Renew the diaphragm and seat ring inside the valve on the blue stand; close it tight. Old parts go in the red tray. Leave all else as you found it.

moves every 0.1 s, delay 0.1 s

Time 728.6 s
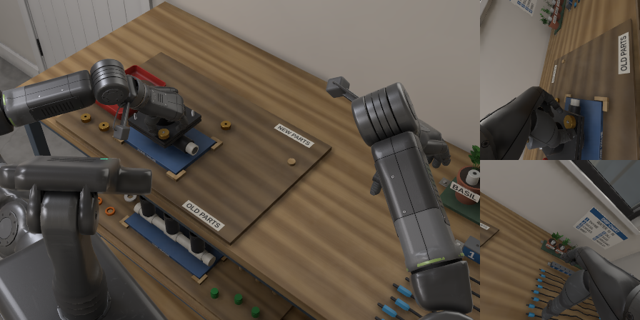C546 R568681419500600500577500564096t515488623i521606624m504606625r487607622l472604602e565665333 L462736504496593537400500491022t518481625i515433625m506456574r490460566l478460559e367699463

Lt499497500
L491499495t503501501
L475499495t505503501e482518483
L472499491t503502500
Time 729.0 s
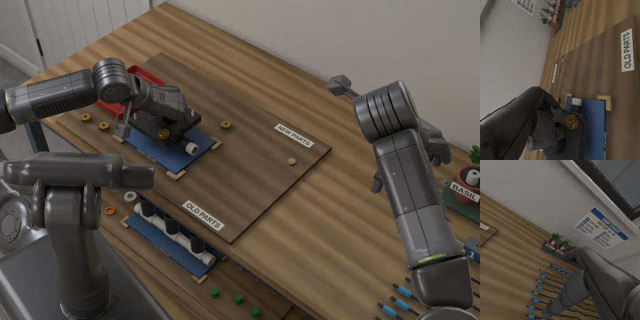C546 R569681420500600500577500564096t515488623i521606624m504606625r487607622l472604602e565665333 L461736505497593537400500491014t513473624i515432625m506456574r490460566l478460559e364702461

L484499484
L498499477
L500499472
L507498475i502509499
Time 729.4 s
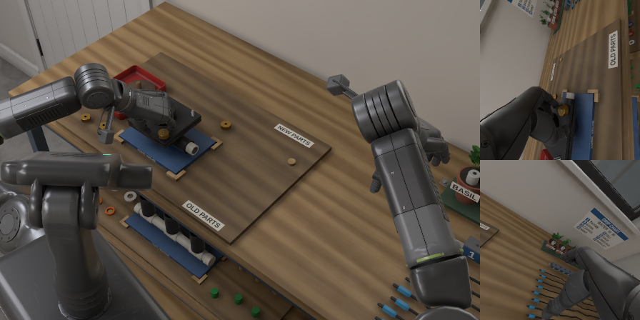C546 R569681421500600500577500564096t515488623i521606624m504606625r487607622l472604602e565665333 L455737499497593538400501491020t515474624i513423626m506456574r490460566l478460559e361707456

L521498487i502512499
L526498502
L515500516i499501500
L503500522i499498500
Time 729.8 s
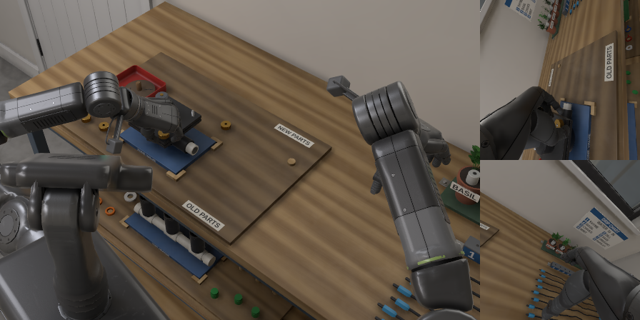C546 R569681420500600500577500564096t515488623i521606624m504606625r487607622l472604602e565665333 L462736496497593537400500491015t515475624i516435625m506456574r490460566l478460559e365701461

L501499526
L503500524t491498500
L502502519t488497500
L501503514t482494500m500501500
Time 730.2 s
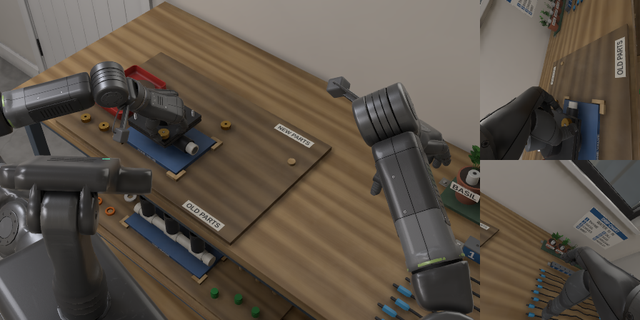C546 R569680419500600500577500564096t515488623i521606624m504606625r487607622l472604602e565665333 L462735501496593536400500491021t532479624i515433625m506456574r490460566l478460559e367699463

Lt479492500
Lt476490500
L502501505t479487497i500495500
L501492499t493498499
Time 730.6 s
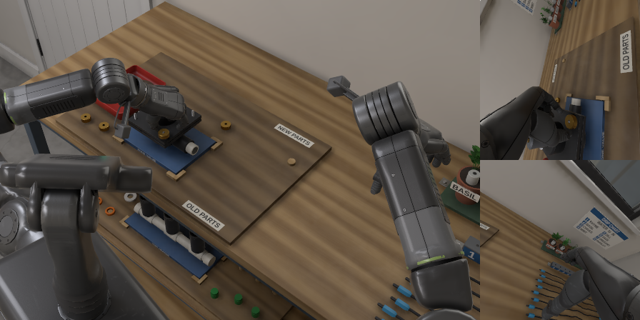C546 R569681421500600500577500564096t515488623i521606624m504606625r487607622l472604602e565665333 L463737505496593537400500491015t512474624i515433625m506457574r490460566l478460559e367699463

L500481497t503504500
L496464500499500500500t506506501
L490453504496500500500t506504501
L477455511494500499500
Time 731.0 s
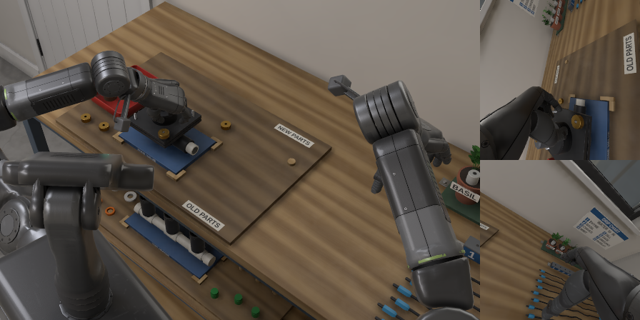C546 R569681420500600500577500564096t515488623i521606624m504606625r487607622l472604602e565665333 L462727505497593536400500491020t513477624i515428625m506457574r490460566l478460559e368697464

L465468517492500499500t502501500
L455488522490500499500
L451504524490500500500
L451518524490500500500e490514490
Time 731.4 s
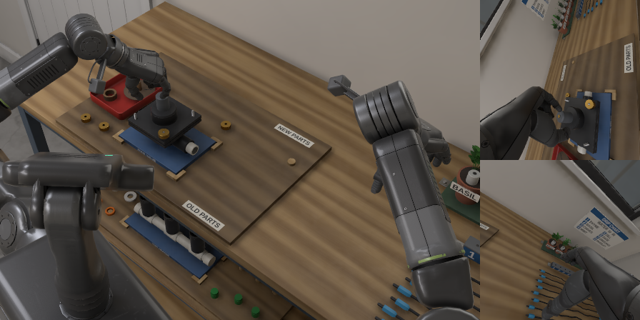C546 R569681420500600500577500564096t515488623i521606624m504606625r487607622l472604602e565665333 L448718512498597525400501491022t515478624i515428625m506457574r490460566l478460559e365702461

L453525524490500500500e491509491
L457532522490500500500
L459536520491500500500
L463539518492500499500
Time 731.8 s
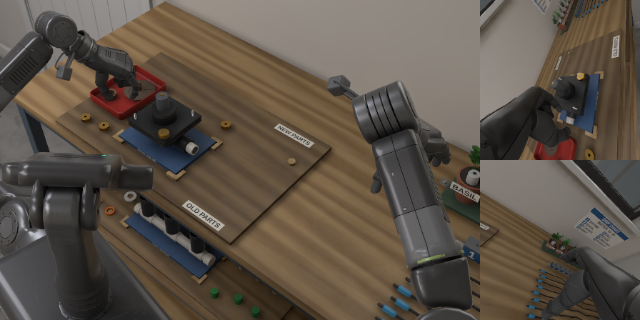C546 R569681420500600500577500564096t515488623i521606624m504606625r487607622l472604602e565666333 L429729521499599511400500491022t515479624i515428625m506457574r490460566l478460559e362705458

L467542516492500500500
L477538511494500500500
L486531507496499500500
L494518502
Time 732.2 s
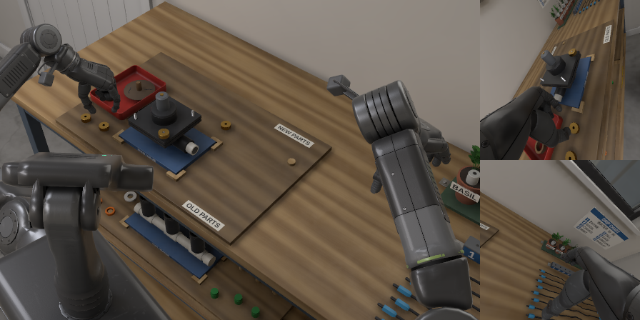C546 R569681420500600500577500564096t515488623i521606624m504606625r487607622l472604602e565665333 L418744527500600501400500492022t515479624i515428625m506457574r490460566l478460559e363706458

hold
L501499499
hold
hold
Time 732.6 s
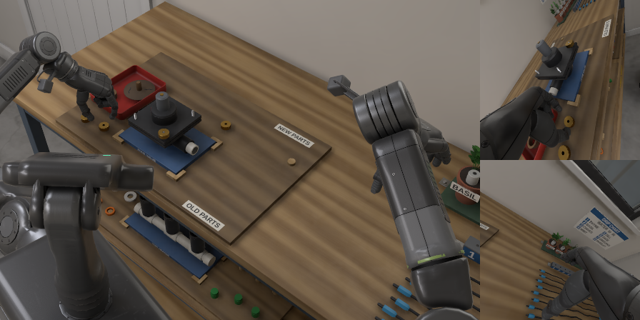C546 R569681420500600500577500564096t515488623i521606624m504606625r487607622l472604602e565666333 L417748527500600500400500491022t515479624i515428625m506457574r490460566l478460559e363706458

hold
hold
L502498499
hold
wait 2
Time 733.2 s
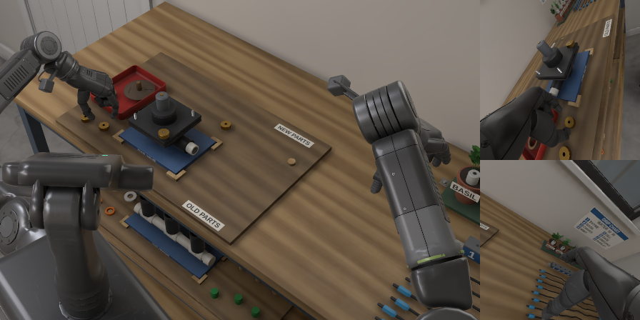C546 R569681420500600500577500564096t515488623i521606624m504606625r487607622l472604602e565666333 L417748528500600500400500491022t515479624i515428625m506457574r490460566l478460559e363706458

L499508499500501500500
L498517499
L498521499
L499517499
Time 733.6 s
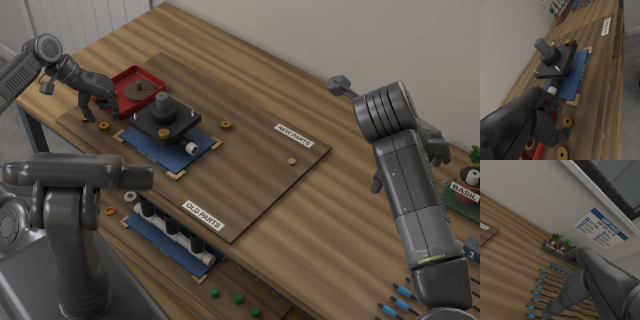C546 R569681420500600500577500564096t515488623i521606624m504606625r487607622l472604602e565666333 L417753528500600500400500492022t515479624i515428625m506457574r490460566l478460559e363707458

L500509499
hold
hold
hold
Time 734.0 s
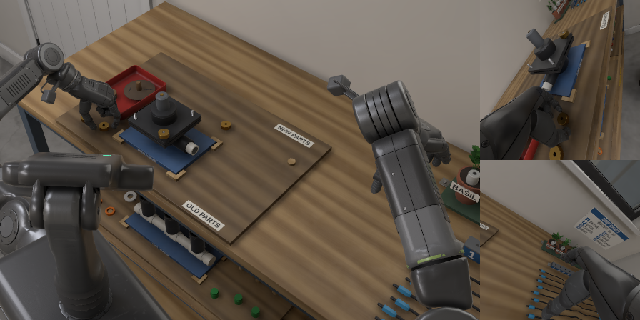C546 R569681420500600500577500564096t515488623i521606624m504606625r487607622l472604602e565666333 L417756528500600500400500492022t515479624i515428625m506457574r490460566l478460559e363707458

Lt500495500i500504500
L500499498
Lt500495500i500504500
Lt500496500i500505500
Lt500496500
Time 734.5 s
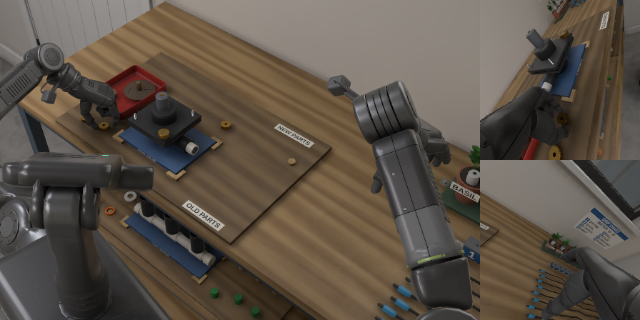C546 R569681420500600500577500564096t515488623i521606624m504606625r487607622l472604602e565666333 L417757527500600500400500492015t515473624i515432625m506457574r490460566l478460559e363707458

Lt500496500i500505500
Lt499496500i500505500
Lt500499500i500501500
Lt501494498i501506498m500500499r500500499
Lt501489496i502511496m500500497r500500497l501500498
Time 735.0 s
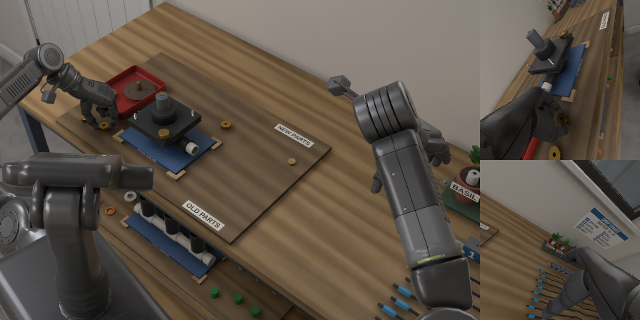C546 R569681420500600500577500564096t515488623i521606624m504606625r487607622l472604602e565666333 L417756527500600500400500491010t515471625i515435626m506457574r490460566l478460559e363707458

Lt501486496i502514496
Lm500500497r500500497l501500497
L501496499m500500497r500500497
L501492499i502513496m500500497l500500498
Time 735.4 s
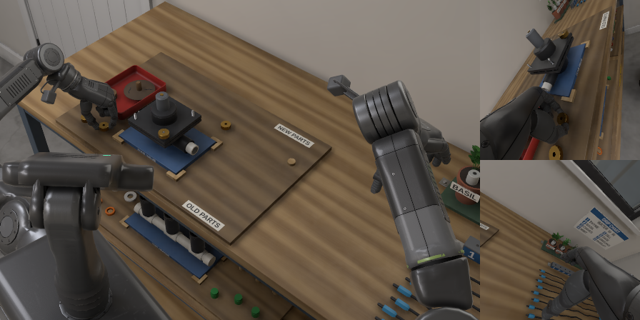C546 R569681420500600500577500564096t515488623i521606624m504606625r487607622l472604602e565666333 L417757528500600500400500491008t515470624i515437625m506457571r491460563l479460556e363707458

L504483500m500500497r500500497l500500498
L509470500
L520460502m500500497r499500497l500499498
L533458503
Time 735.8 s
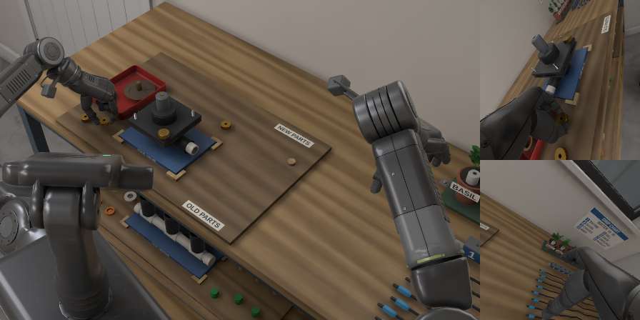C546 R569681420500600500577500564096t515488623i521606624m504606625r487607622l472604602e565666333 L419749528500600500400500491009t515470624i516437625m507457567r491460559l479460554e364705460

L544461505m500500497r500499498l500499498
L550467506
L553471508
L554476507m500499499r499499499l500499499
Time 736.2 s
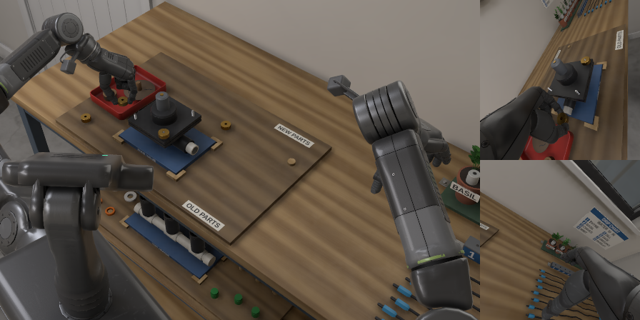C546 R569681420500600500577500564096t515488623i521606624m504606625r487607622l472604602e565666333 L433736530500600500400500492009t515470624i516437625m507457564r490459557l478459552e370695466

L550480506
L540486504e529480513
L526490503m500499499r500498499e520489508
L511495500e509496504
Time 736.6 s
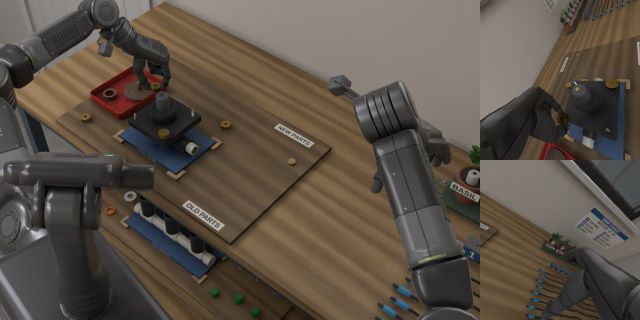C546 R569681420500600500577500564096t515488623i521606624m504606625r487607622l472604602e565665333 L454728533500600500400500492009t515470624i516437625m507456563r490458556l478458551e385682473

Le502501502
hold
hold
L500499499
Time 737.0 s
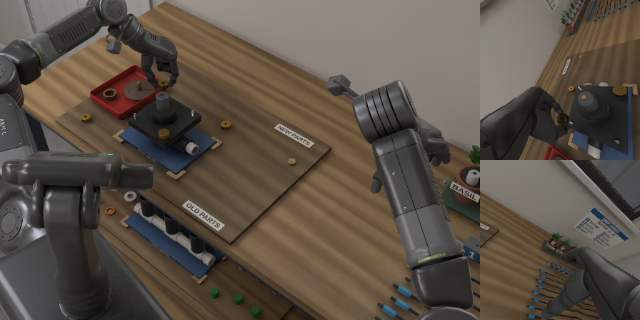C546 R569681420500600500577500564096t515488623i521606624m504606625r487607622l472604602e565665333 L456728534500600500400500492009t515470624i516437625m507455562r490457556l478458551e385682473

L501500499
L500507499
L499514499
L498518499
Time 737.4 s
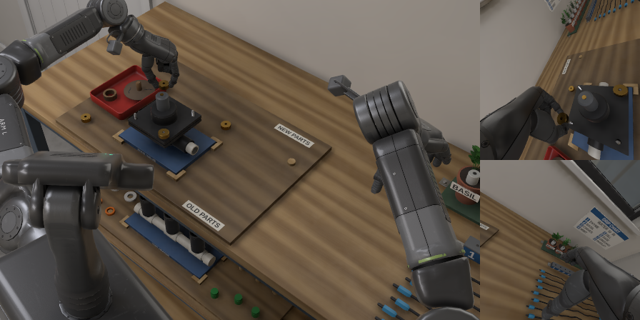C546 R569681420500600500577500564096t515488623i521606624m504606625r487607622l472604602e565665333 L456729534500600500400500492009t515470624i516437625m507455562r490457556l478458551e386682473

L499517499
L500510499
hold
hold
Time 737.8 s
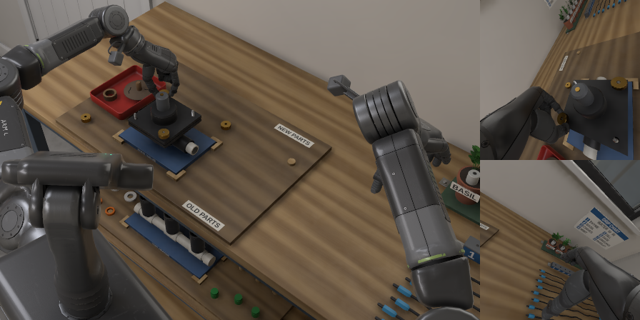C546 R569681420500600500577500564096t515488623i521606624m504606625r487607622l472604602e565665333 L456736534500600500400500492010t516470624i516437625m507455562r490457556l478458551e385684474

L500499499
hold
Lt501493498i501506498
L500499499500499500500t499500500i500501500
Lt500501500i500499500
Lt500501500i500498500
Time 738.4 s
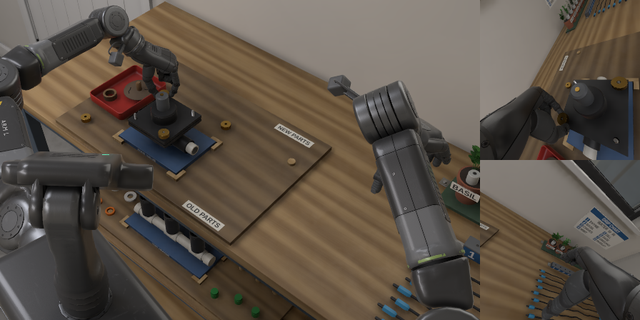C546 R569681420500600500577500564096t515488623i521606624m504606625r487607622l472604602e565665333 L456736534500600500400500491011t516471624i516436625m507455562r490457556l478458551e385684474

Lt500502500i500498500
Li500498500
L500498503
L500497511t500501500m500501504r500502504l501502502
L495497513501501500500i500499500m500502507l500501503
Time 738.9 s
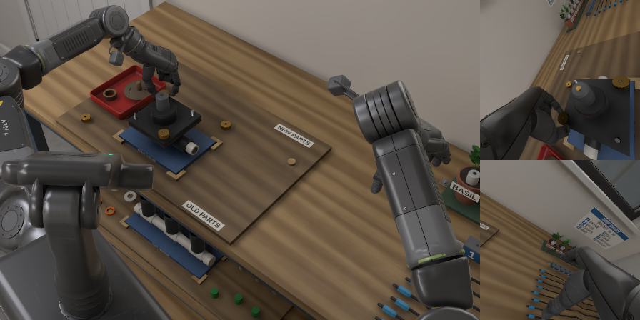C546 R569681420500600500577500564096t515488623i521606624m504606625r487607622l472604602e565665333 L456736536500600500400500491015t516474624i516433625m507455563r490458557l478459552e387683474

L488497508i499499500m500502507r500502507l501502506
L487498497m500500506
L494498485t499500500m500500505r500500504l500500503
L500498476m500500502r500500502l500500502
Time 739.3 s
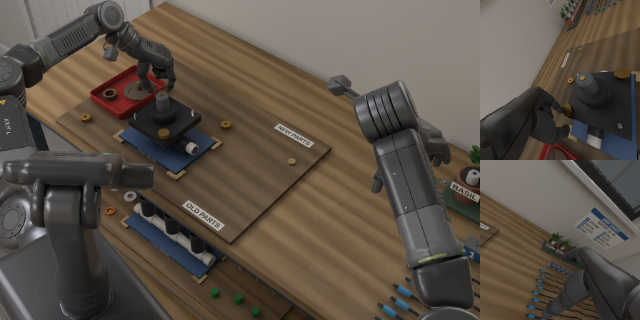C546 R569681420500600500577500564096t515488623i521606624m504606625r487607622l472604602e565665333 L452735538500600500400500491015t516474624i515432625m507457571r490459563l479461557e387684474

L500499471m499500502r500500502
L506499476499500501500i502507499
L521499488i502509499l501500501
L526499502
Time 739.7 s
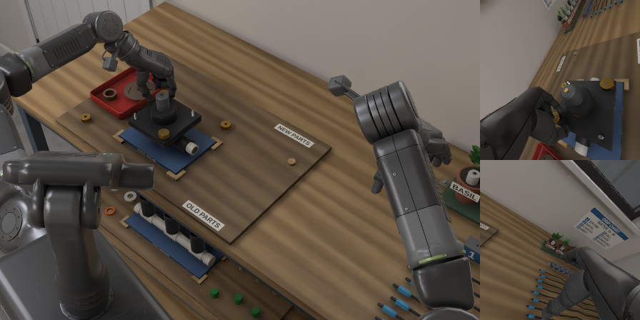C546 R569681420500600500577500564096t515488623i521606624m504606625r487607622l472604602e565665333 L454735529500600500400500491015t515474624i515431625m506457573r490459565l478461559e379687471

L515500514i499501500
L503499522i499499500
L500498526
L494499522t491496499
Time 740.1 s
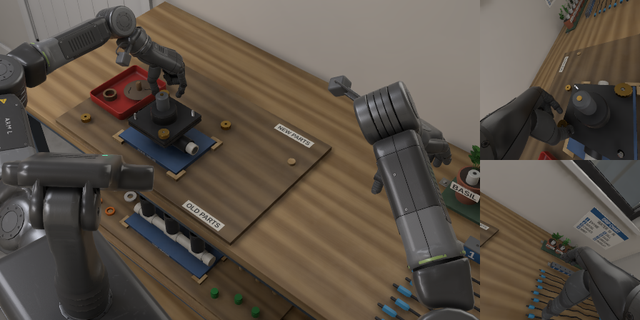C546 R569681420500600500577500564096t515488623i521606624m504606625r487607622l472604602e565665333 L459735536499600499400499491024t522483626i515432625m506457574r490459566l479461559e390682475

L480499511t490490498
L475499495t496493499
L485497482t500498500
L496497474t502501500
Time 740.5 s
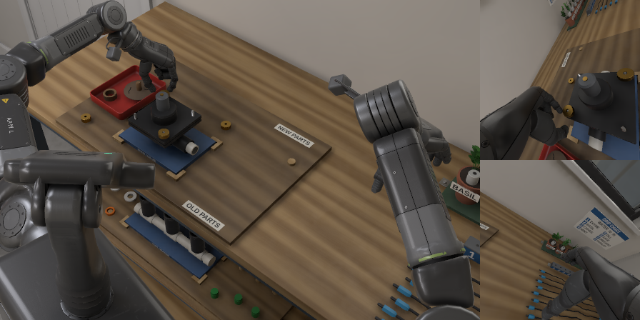C546 R569681420500600500577500564096t515488623i521606624m504606625r487607622l472604602e565665333 L453736537500600500400500491014t513473624i514431625m506457574r490459566l479461559e385684474

L499498472
L506499476i501507499
L521499488i502509499
L526499503
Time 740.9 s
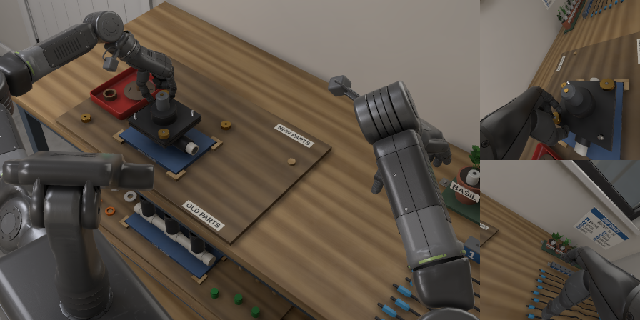C546 R569681420500600500577500564096t515488623i521606624m504606625r487607622l472604602e565665333 L456735529500600500400500491015t514474624i515432625m506457574r490459566l479461559e381685472

L516499515i500501500
L503499522i499499500
L500499526
L493499522t491494500
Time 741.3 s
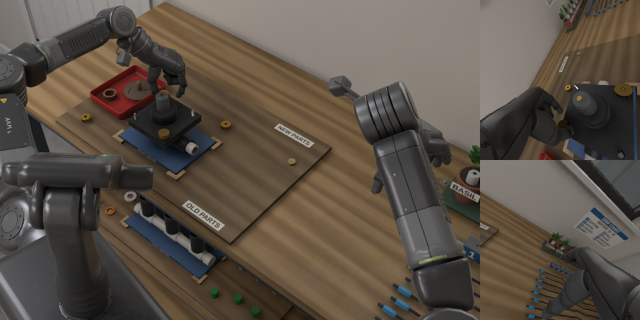C546 R569681420500600500577500564096t515488623i521606624m504606625r487607622l472604602e565665333 L459736536499600499400499491024t521483625i515432625m506457574r490459566l479461559e390682475

L479499511t491489499
L474499495
L485498482t501499500
L497497474t502501500
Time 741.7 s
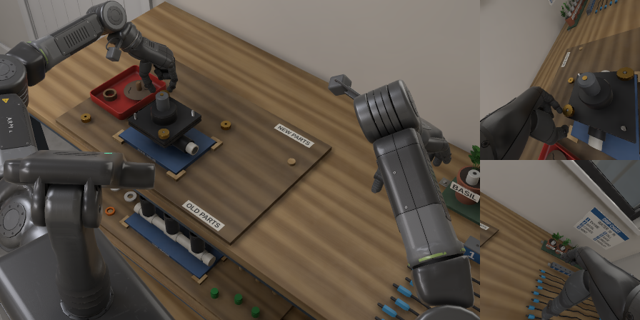C546 R569681421500600500577500564096t515488623i521606624m504606625r487607622l472604602e565665333 L453736538500600500400500491014t513473624i515432625m506457574r490459566l479461559e388683475

L499497471
L506499476i502507499
L521499488i502509499
L526499503
